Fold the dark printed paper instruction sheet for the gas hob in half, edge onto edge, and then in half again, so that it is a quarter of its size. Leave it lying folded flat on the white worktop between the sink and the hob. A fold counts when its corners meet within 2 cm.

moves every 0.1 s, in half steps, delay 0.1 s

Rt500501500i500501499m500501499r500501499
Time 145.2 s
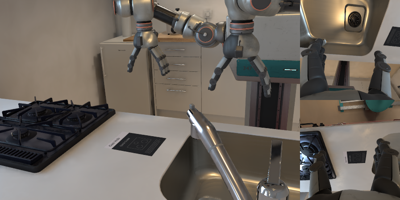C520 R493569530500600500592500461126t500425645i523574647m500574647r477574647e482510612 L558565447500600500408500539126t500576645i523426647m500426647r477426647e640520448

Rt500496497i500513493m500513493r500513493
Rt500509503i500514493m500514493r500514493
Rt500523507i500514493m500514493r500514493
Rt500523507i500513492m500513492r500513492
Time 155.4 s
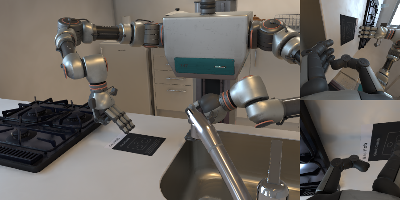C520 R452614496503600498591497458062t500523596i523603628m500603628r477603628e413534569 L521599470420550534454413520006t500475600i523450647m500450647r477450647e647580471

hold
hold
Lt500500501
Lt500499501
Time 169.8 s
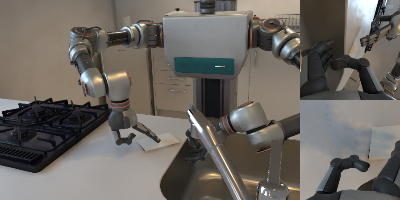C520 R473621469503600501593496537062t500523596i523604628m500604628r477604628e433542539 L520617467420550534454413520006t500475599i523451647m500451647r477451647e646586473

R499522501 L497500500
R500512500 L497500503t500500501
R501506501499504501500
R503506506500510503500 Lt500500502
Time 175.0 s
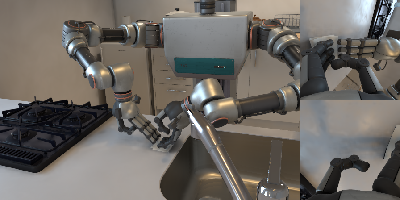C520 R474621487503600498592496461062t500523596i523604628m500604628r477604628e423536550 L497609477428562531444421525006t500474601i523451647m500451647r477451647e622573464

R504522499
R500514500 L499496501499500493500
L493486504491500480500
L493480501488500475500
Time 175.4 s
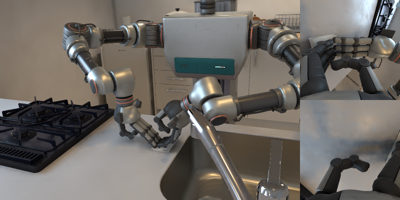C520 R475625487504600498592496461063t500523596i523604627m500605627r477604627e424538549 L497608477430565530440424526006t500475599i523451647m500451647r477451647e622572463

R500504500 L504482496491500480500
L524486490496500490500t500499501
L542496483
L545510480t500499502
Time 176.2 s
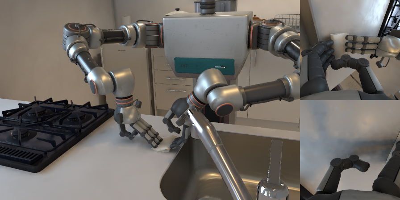C520 R475625487504600498592495461064t500523596i523605627m500605627r477605627e424539549 L505610474438574526432433529006t500474600i523451647m500451647r477451647e625564462

L494494497493500482500
L511492489491500480500
L508494491494500489500
Lt500500501
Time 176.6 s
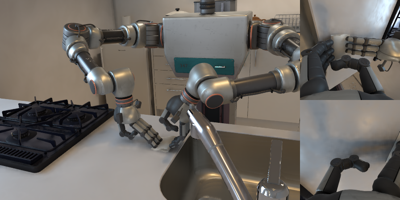C520 R475625487504600498592495461064t500523596i523605627m500605627r477605627e424539549 L504609473447581523425442532007t500475599i523451647m500451647r477450647e619559461

hold
Lt500499502
L493500501497502494500
L480500506491508483500
L475506509491510477500t500500499
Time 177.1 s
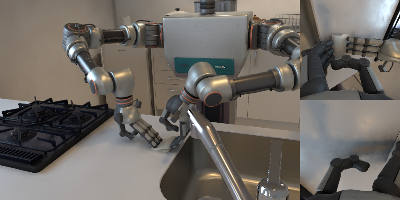C520 R475625487504600498592495461064t500523596i523605627m500605627r477605627e424539549 L504609473449583522424444533007t500475600i523451647m500451647r477450647e617557461

L480520506491504480500t500501498
L492528503493500487500
L500524500
L501520499
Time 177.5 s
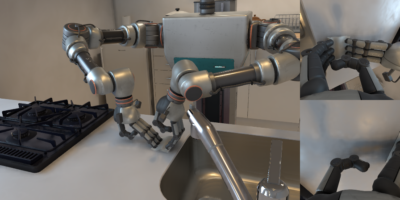C520 R474625487504600498592495461064t500523596i523605627m500605627r477605627e424539549 L500612475462591519419457540005t500475599i523452647m500452647r477452647e605553461

hold
L500502500t500500501
L499490499t500499501e499488499
Re504492496 L501480507t500499502
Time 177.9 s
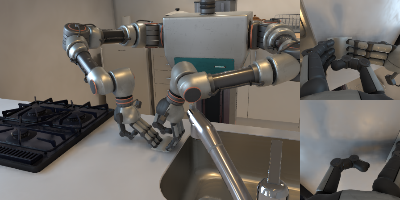C520 R475625487504600498592495461063t500523596i523605627m500605627r477605627e424539549 L501613475463591518418459540005t500475599i523453647m500453647r477453647e605553461

L506482525t500499502
L512488537
L514500539t500500499
L514506528t500501498
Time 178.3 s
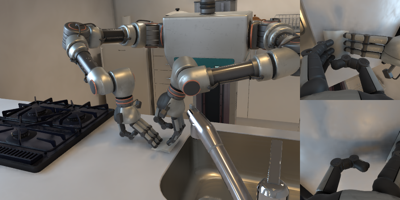C520 R475625487504600498592495461063t500523596i523605627m500605627r477605627e424538549 L502610479462591518418458540005t500474601i523451647m500451647r477451647e606549461

L513514510
L508518500
L504520499
L501516499
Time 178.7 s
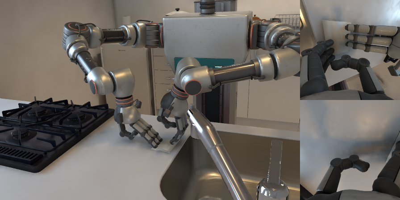C520 R475625487504600498592495461063t500523596i523605627m500605627r477605627e424538549 L504612483462591518419458540006t500475599i523451647m500451647r477451647e608550461

L501512499
R496502501 L497510500t500499501
R490502504 L489506503
R479502507 L479504507t500499502
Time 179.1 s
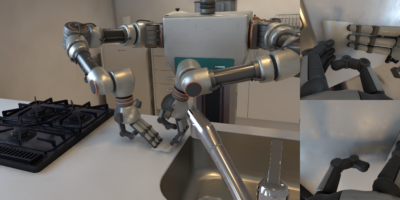C520 R475625487504600498592495461063t500523596i523605627m500605627r477605627e424538549 L505613483462591518418458540004t500475600i523453647m500453646r477453647e608550461

R465502513 L466504514
R455502517 L456504519t500500499
R451502522 L449504520t500501498
R451502522 L452504520
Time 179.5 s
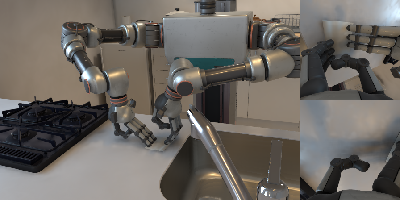C520 R468625490504600498592496461064t500523596i523605627m500605627r477605627e420538554 L498613486463591518418459540005t500474601i523452647m500452647r477452647e601551462

R459502516 L461504517
R472502512 L472504512
R483502506 L483504506
L489504503t500500501
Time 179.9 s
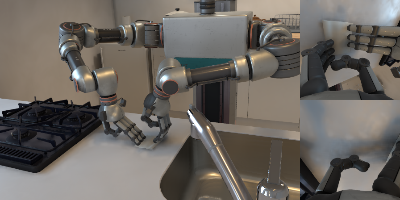C520 R460625493504600498592496461064t500523596i523605627m500605627r477605627e416539561 L490613489463591518418459540005t500475599i523452647m500452647r477452647e593551464

R497502500
Lt500499502
Lt500499502
Lt500499501
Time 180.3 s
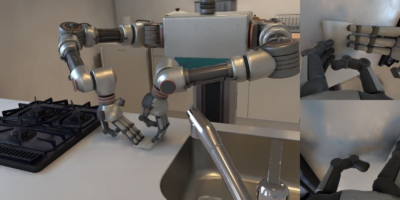C520 R459625494504600498592496461063t500523596i523605627m500605627r477605627e416539562 L489613490463591518418459540006t500475600i523452647m500451647r477451647e591551464

R499496499 L499500499t500500499
R499486499 L499488499t500501498
R500470500 L500470500t500501498
R500450503 L504450501
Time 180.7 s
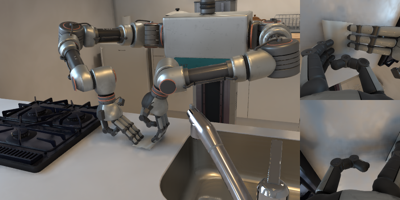C520 R458623494504600498592496461063t500523596i523604628m500604628r477604628e416538562 L488612490462591518418458540006t500474600i523451647m500451647r477451647e592551464

R497436509 L514436500
R490428516 L524428498
R486426523 L538426498t500500501
R480430531e489466543 L552430495
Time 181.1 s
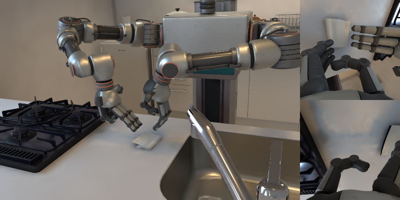C520 R457610496503600498592496461062t500523596i523604628m500604628r477604628e415532566 L492599490462591518418458540006t500475599i523451647m500451647r477451647e595544463

R479438536 L559438497t500499502
R479450536 L561450495
R480466531 L552464495
R486480523 L537482497t500500499
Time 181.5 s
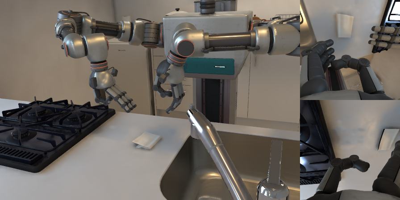C520 R453596503503600498592496461062t500523596i523604628m500604628r477604628e412527577 L504585489461591518419458540006t500475600i523451647m500451647r477451647e608536462

R492490511 L520490497t500501498
L507496499
hold
R500500500
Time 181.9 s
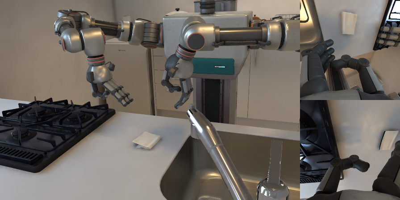C520 R451593506503600498592496461062t500523596i523604628m500604628r477604628e411526580 L510582488462591518419458540006t500475599i523451647m500451647r477451647e613535461

hold
R503508497 L493508496t500500501
R513526490500502500500 L477526492t500499501
R521544481500504500500 L457546486t500499502
R529560473500504500500 L439562479t500499502e446530503
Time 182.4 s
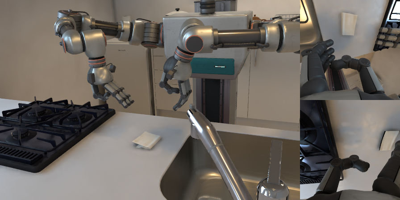C520 R452596505503600498592497460062t500523596i523604628m500604628r477604628e411527579 L507585487462591518418458540006t500475600i523451647m500451647r477451647e611537461

R534570469500504500500 L432572475e438538506
R535572470500504500500 L429576475t500500499e438542509
R532564473 L435568478t500501498
R527552479499502499500 L449554483499500501500
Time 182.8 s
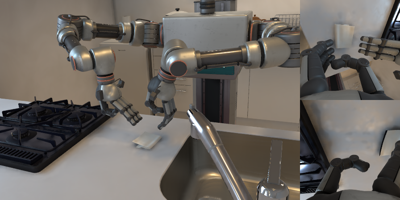C520 R459610499503600499590497457062t500523596i523604628m500604628r477604628e414531567 L493600482463591519418458540005t500474601i523451647m500451647r477451647e597545463

R518542484499502499500 L466538489
R508536494e506510486 L486518494
R503530500 L496508499
R500522500 L500516500
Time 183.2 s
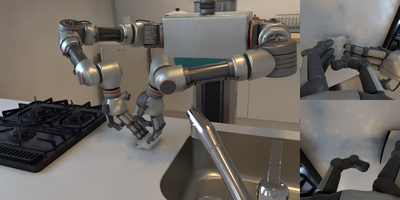C520 R463621495503600499590497456062t500523596i523604628m500604628r477604628e417536561 L485608480462591519419458540006t500475599i523451647m500451647r477451647e590550465

R500514500 L500524500t500499501
L501522499
L503518500t500499502
L503518500
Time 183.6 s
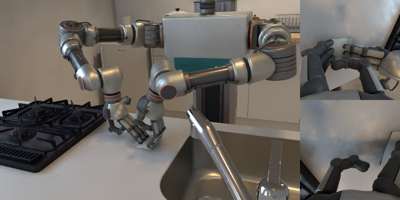C520 R463624496503600499590496456062t500523596i523604628m500604628r477604628e417537560 L485613480462591518419458540006t500475600i523451647m500451647r477451647e590553465

L500516500t500500499
L500516500t500501498
L500508500
L499494501
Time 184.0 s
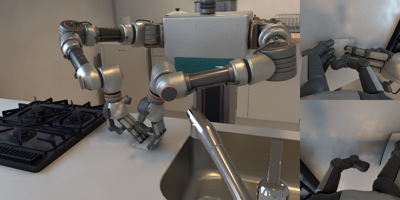C520 R464624496503600499590496456062t500523596i523604628m500604628r477604628e417537560 L485614479462591518418459540003t500474600i523453646m500453646r477454646e590553465

L500484506
L507482515
L513486527t500500501
L517494539
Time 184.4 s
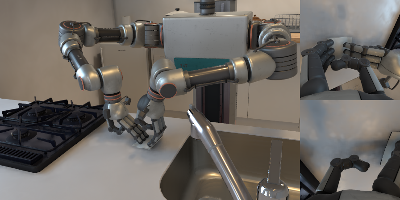C520 R463624495503600499590496456062t500523596i523604628m500604628r477604628e417537560 L486611481462591518418458540006t500475599i523451647m500451647r477451647e591552464

L517506537t500499502
L510514518
L503518506
L500520500t500500499
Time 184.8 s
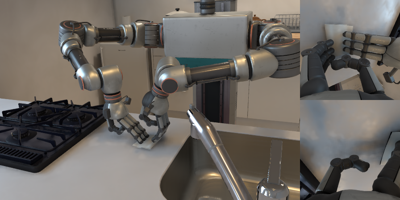C520 R463624496503600499590496456062t500523596i523604628m500604628r477604628e417537560 L489612488462591518419458540006t500475600i523451647m500451647r477451647e593551464

L500518500t500501498
hold
hold
hold
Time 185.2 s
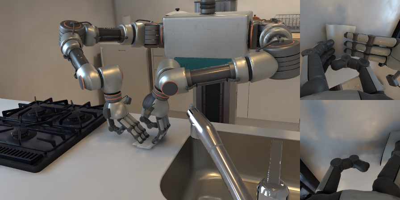C520 R464624496503600499590496456062t500523596i523604628m500604628r477604628e417537560 L489614488462591518418458540004t500475599i523453646m500453647r477453647e592552464

hold
R499486499 L499498499t500500501
R497472500 L499482499t500499501
R497456503 L503462497t500499502
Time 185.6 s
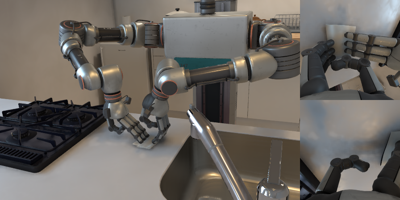C520 R463623496503600499590496456062t500523596i523604628m500604628r477604628e417537560 L489613488463591518418459540005t500475599i523452647m500452647r477453647e592551464

R494442509 L508442497t500499502
R487434516 L520434494
R482436524 L530436490t500500499
R478446528 L532444487t500501498
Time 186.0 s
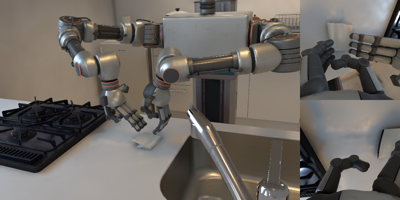C520 R462611497503600498590496456062t500523596i523604628m500604628r477604628e415532565 L491602487462591518419458540005t500474601i523451647m500451647r477451647e595546463

R478458526 L531456488e532470495
R482472519 L525474491
R489486511 L515486493
R494494506 L506494497
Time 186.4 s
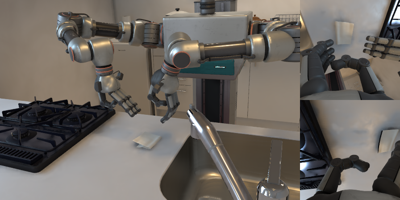C520 R457601503503600498590496456062t500523596i523604628m500604628r477604628e412528574 L498592484462591518419458540006t500475599i523451647m500451647r477451647e603540462

hold
Lt500499501
hold
R503508497 L499506499501500501500t500499502
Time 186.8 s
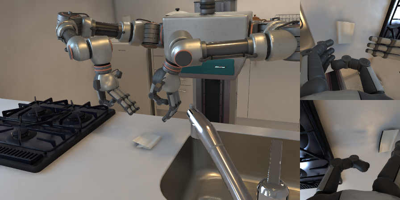C520 R456600504503600499590496456062t500523596i523604628m500604628r477604628e412528575 L499591484462591518419458540006t500475600i523451647m500451647r477451647e603540462

R513538479e510504470 L484532493504500507500
R522568460 L470562485507500513500t500500499
R528582452 L464576479507500515500t500501498
R526582456 L464572482507500515500
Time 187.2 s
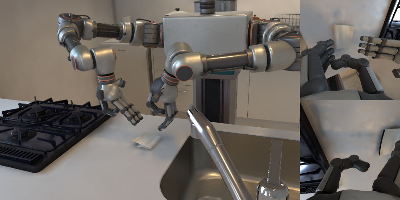C520 R460610498503600499590497456062t500523596i523604628m500604628r477604628e414530568 L494600482456587522422451538005t500474600i523451647m500451647r477451647e603546461

R515562476 L477554492504500510500
R506538494 L492534500
R501524501 L497520503
R499518501 L499516501t500500501
